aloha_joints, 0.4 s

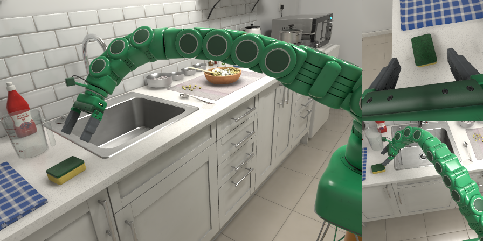R joints -37 22 7 6 37 25 105, 753 570 114, -4 70 -71, 100 5 -1, 94. Camera 14 878 455, 63 -66 -41, -75 -66 -8
[-0.645, 0.379, 0.131, 0.107, 0.644, 0.441, 1.826, 1.00]

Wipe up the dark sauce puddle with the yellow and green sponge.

done
